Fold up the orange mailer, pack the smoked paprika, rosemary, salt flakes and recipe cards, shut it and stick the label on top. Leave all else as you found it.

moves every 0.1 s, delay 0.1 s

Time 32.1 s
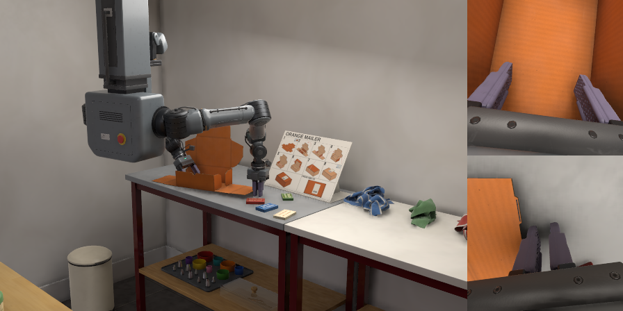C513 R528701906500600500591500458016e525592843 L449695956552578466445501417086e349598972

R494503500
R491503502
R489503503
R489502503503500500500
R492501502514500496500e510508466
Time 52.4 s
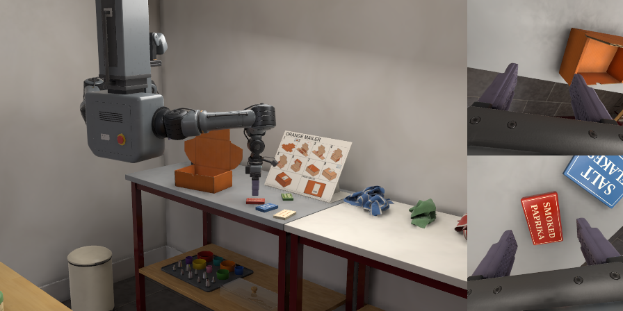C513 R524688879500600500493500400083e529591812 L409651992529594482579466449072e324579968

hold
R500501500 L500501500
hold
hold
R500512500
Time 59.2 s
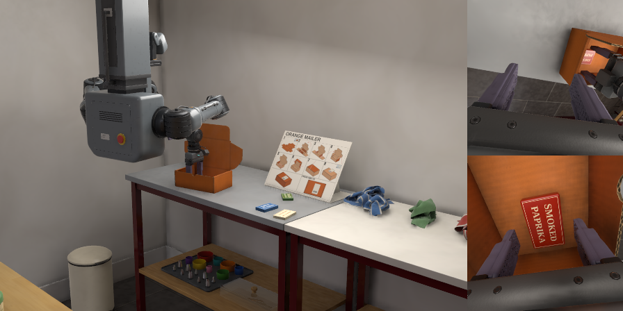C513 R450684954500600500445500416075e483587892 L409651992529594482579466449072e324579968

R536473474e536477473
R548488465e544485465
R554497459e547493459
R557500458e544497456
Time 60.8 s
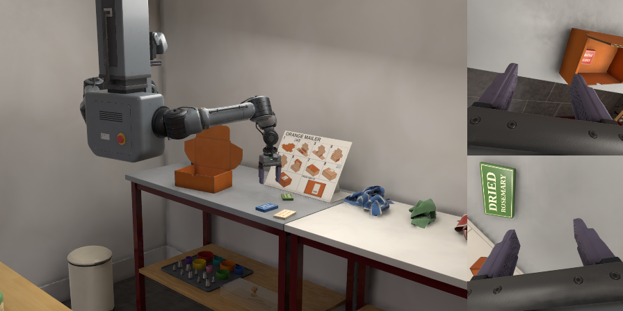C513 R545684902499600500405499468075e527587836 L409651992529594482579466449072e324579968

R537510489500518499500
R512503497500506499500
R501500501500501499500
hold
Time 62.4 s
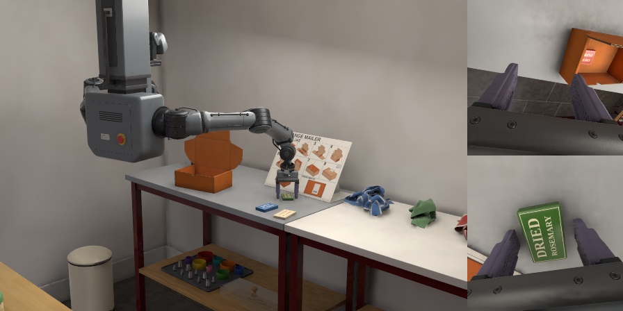C513 R562701897500600500400500498075e526599840 L409651992529594482579466449072e324579968

hold
hold
R500500500500500500460
R500500500500500500460
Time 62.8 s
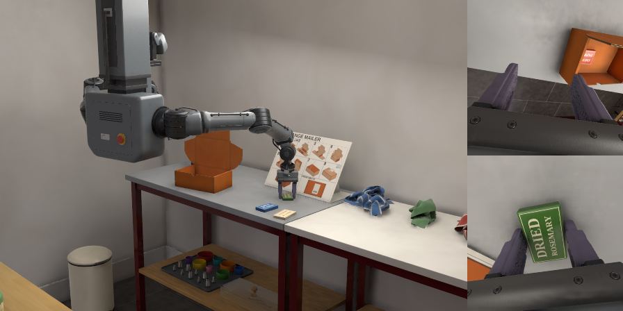C513 R562701897500600500400500497049e526599840 L409651992529594482579466449072e324579968

R500500500500500500490
R499497500500500500490
R494484502500497500490
R485470505500493500500e502479491
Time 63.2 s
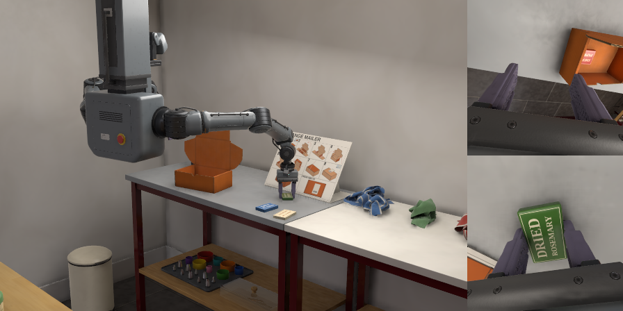C513 R561699897500600500400500497049e526599840 L409651992529594482579466449072e324579968

R466468511500482500500e501475491
R446473516500471501500e499477496
R435476519500466501500e497480502
R434475520500466500500e495481508
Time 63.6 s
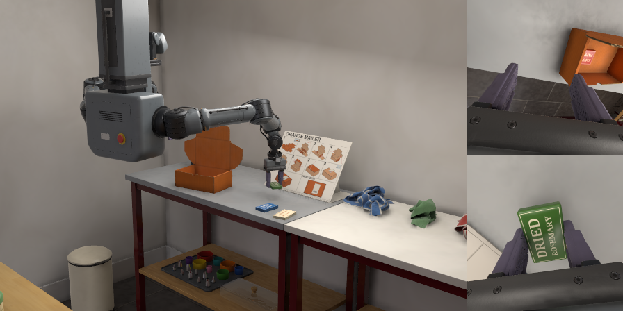C513 R540685903500600500409500459049e526587836 L409651992529594481579466449072e324579968

R434475520500466500500e493481514
R434477522500466501500e491482520
R435482526499473501500e488486529
R436487532499482500500e483489539
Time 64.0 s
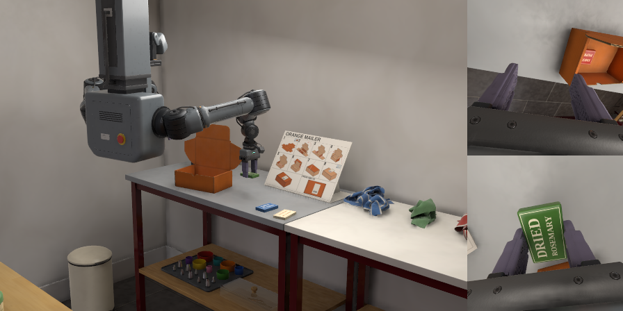C513 R515676911500600500435500424049e524581841 L409651992529594482579466449072e324579968

R438493539500490500500e478495547
R441497543e473501551
R442500544e469503550
R444503542e466505547
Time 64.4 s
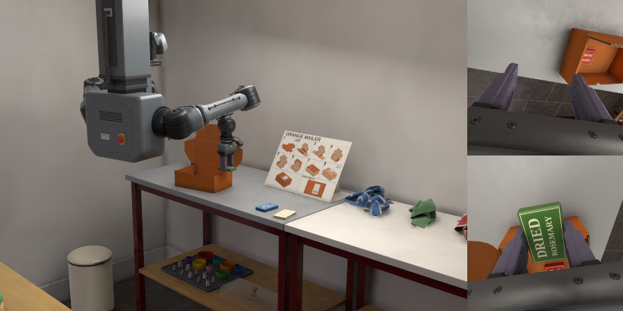C513 R488673928500600500445500416049e514578861 L409651992529594482579466449072e324579968

R455515533e470512539
R470529522e478519528
R486542511e488525517
R496550503e495529510
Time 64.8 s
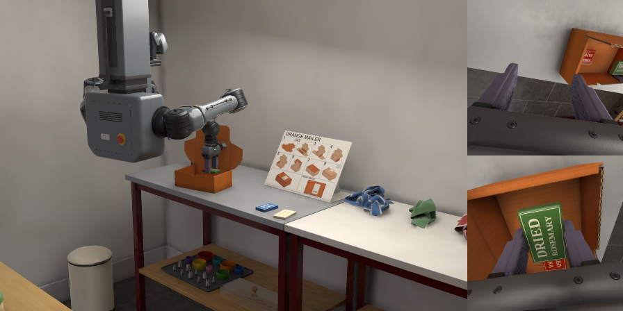C513 R470685941500600499445499417049e500586880 L409651992529594482579466449072e324579968

R500544500
R501531500
R501516500
hold
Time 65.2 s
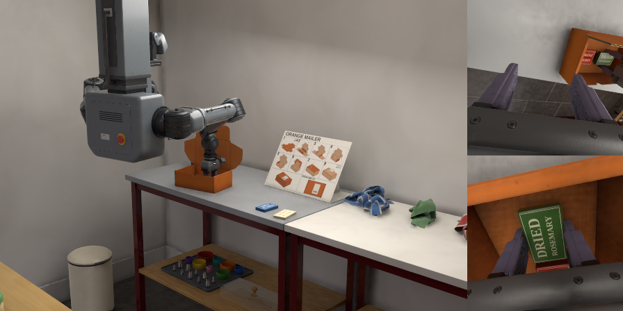C513 R470699941500600500445500417049e499594882 L409651992529594482579466449072e324579968

R501500500
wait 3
R500500500500500500532
hold
hold
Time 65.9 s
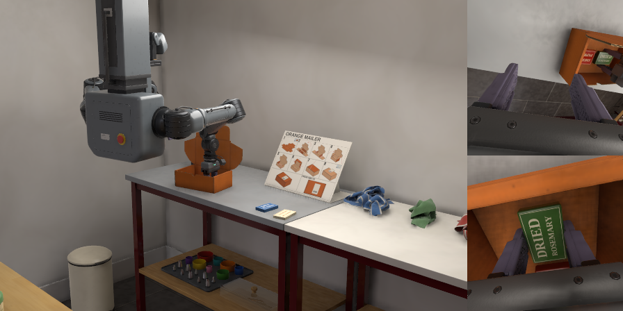C513 R470700941500600500445500417053e499595882 L409651992529594482579466449072e324579968

hold
hold
hold
R500483500
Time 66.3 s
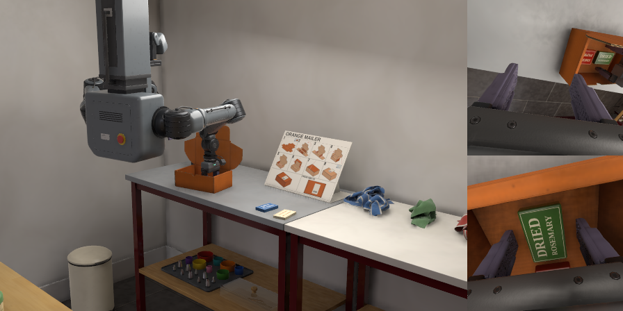C513 R470699941500600500445500417081e499595882 L409651992529594482579466449072e324579968

R500454500
R507440496e509462486
R516447488e514465479
R529464477e522477471
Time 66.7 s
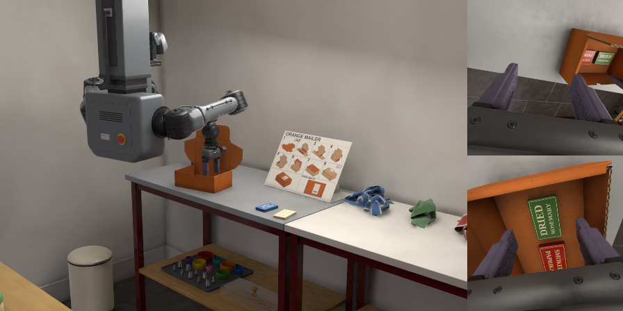C513 R473678939500600500445500417081e503582876 L409651992529594482579466449072e324579968

R543483467e530487461
R553495460e533494454
R556500456e531497450
R554502454500496500500e527499448
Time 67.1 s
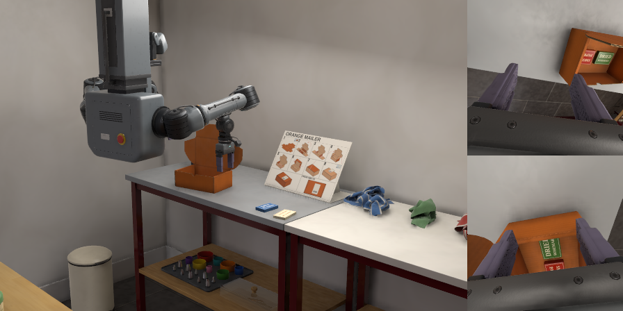C513 R492673925500600500445500417081e513578862 L409651992529594482579466449072e324579968

R548505451500487500500e523500447
R541509448499477500500e519501447
R535513445499468500500e515503446
R531515443500463500500e511505445
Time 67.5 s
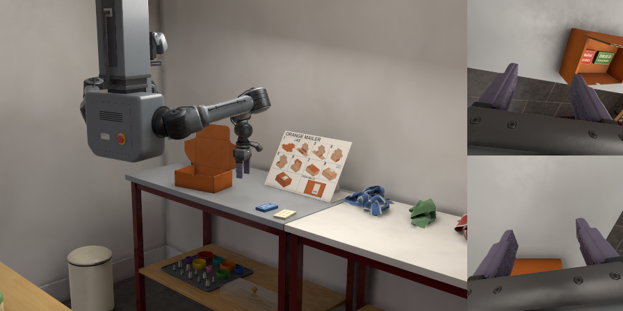C513 R514677900499600500475500403081e526579833 L409651992529594482579466449072e324579968

R529515443500461500500e509512441
R529515442500460499500e505519440
R530516441500460499500e500522440
R530515442500461500500e495524441
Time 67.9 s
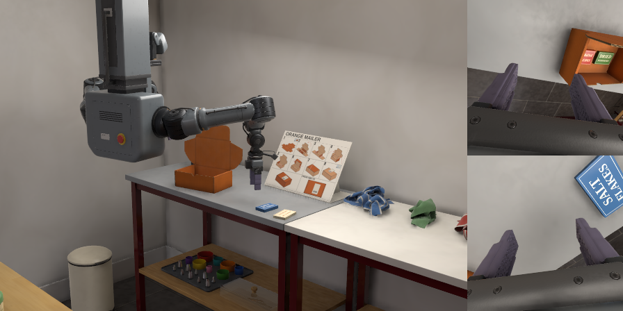C513 R525683877500600500526500404081e528583813 L409651992529594482579466449072e324579968

R529515443499461500500e491526444
R522512455499469499500e491523458
R511505478500485499500e494511479
R503501496500496500500
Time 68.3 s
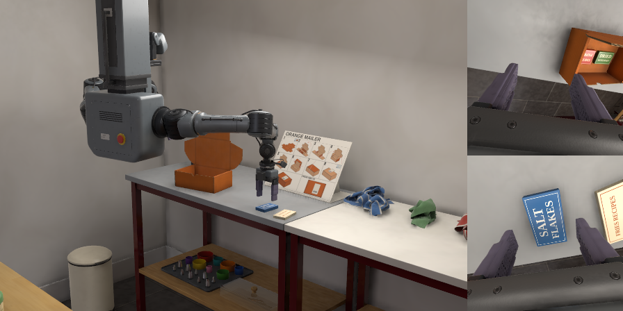C513 R536689856500600500569500428081e525595788 L409651992529594482579466449072e324578968

hold
hold
R500511501
R499523502
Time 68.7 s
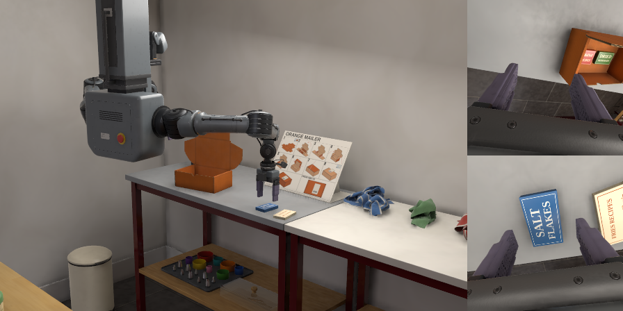C513 R537690856499600500570500428081e525595789 L409651992529594482579466449072e324579968

R498527501
R499524500
R500515500
hold
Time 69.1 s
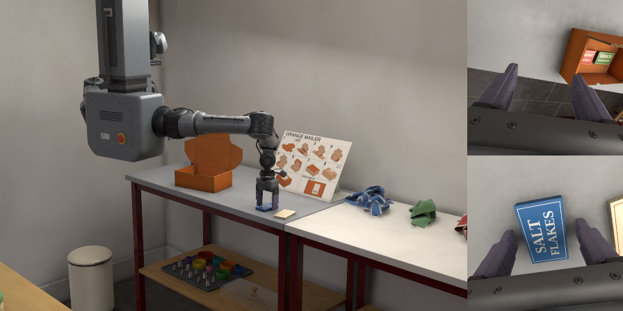C513 R536700856499600500570500428081e526597793 L409651992529594482579466449072e324579968

hold
hold
R500500500500500500460
R500500500500500500460
R500500500500500500460
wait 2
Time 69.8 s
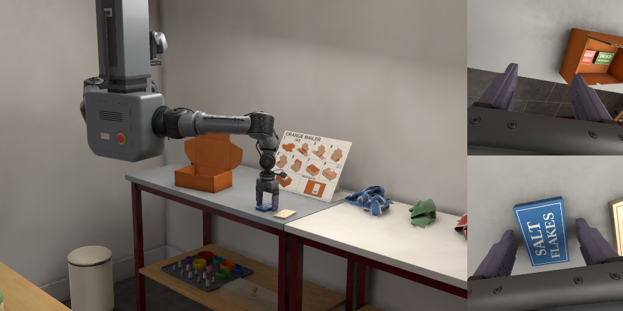C513 R536700857499600500570500428074e526597793 L409651992529594482579466449072e324579968

R500500500500500500460
R500500500500500500460
R500500500500500500490
R499491502500501500490
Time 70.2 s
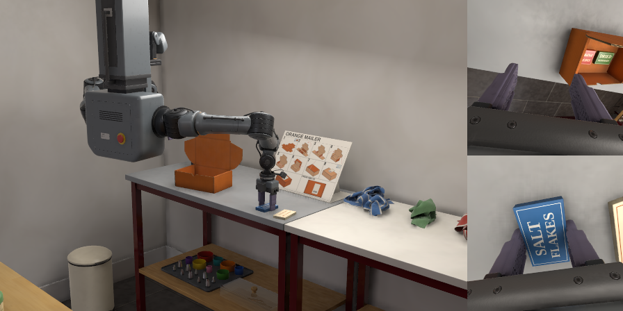C513 R536700857499600500570500428054e526597793 L409651992529594482579466449072e324579968

R496477507500504500490
R490470522500514500500
R481472542500529500500
R474477555500538500500
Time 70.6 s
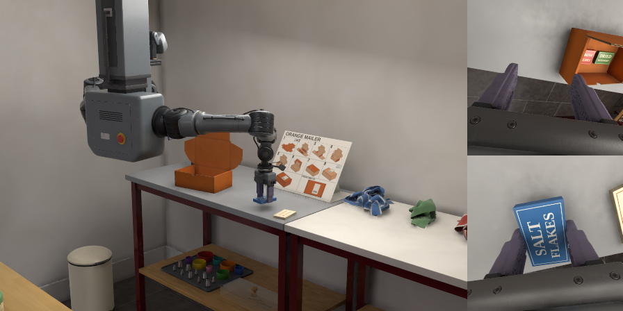C513 R531689866500600500551500414054e527593798 L409651992529594481579466449072e324579968

R471480559500541500500
R471480559500542501500e502485560
R471479560500542501500e497481561
R471479559500542500500e491478562
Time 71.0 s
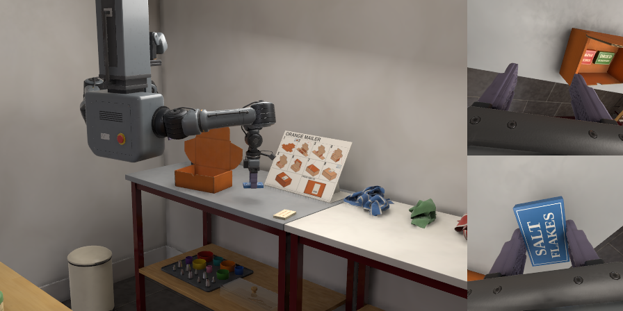C513 R518680892500600500491500400054e528587824 L409651992529594482579466449072e324579968

R470481558500542500500e486480561
R464485555500533500500e481479558
R456490550500518500500e477485556
R449495546500507500500e476493551
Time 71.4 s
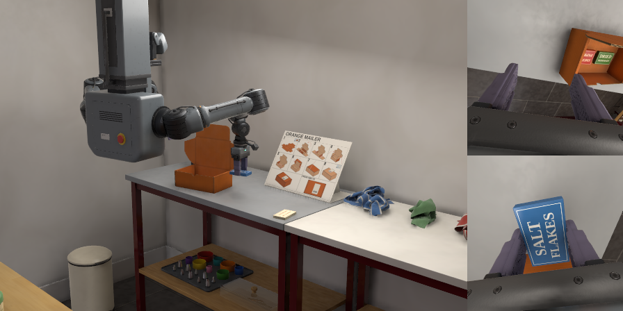C513 R502674916500600499447500415054e520579850 L409651992529594482579466449072e324579968

R444498544e473500550
R442499542e469503549
R442500542e464503548
R442500542e460504546
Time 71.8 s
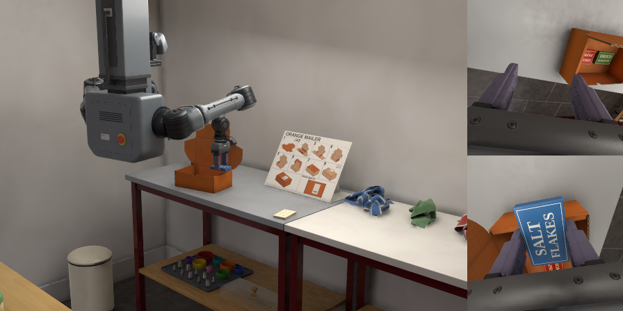C513 R480673933500600499445499416054e510579867 L409651992529594482579466449072e324579968

R441500543501500501500e453501544
R446504539e451499538
R455513532e454506532
R469526523
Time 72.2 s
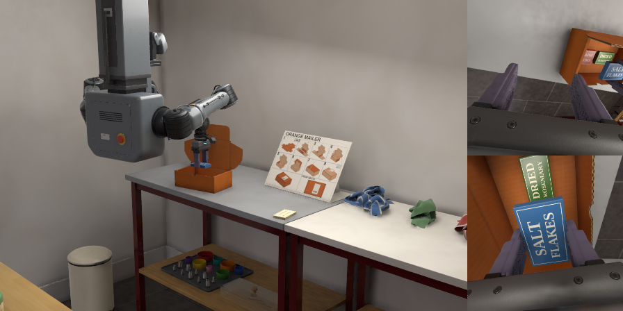C513 R456675950499600500445499416054e490579886 L409651992529594482579466449072e324579968

R485541511
R497543503
R501536500
R501523500
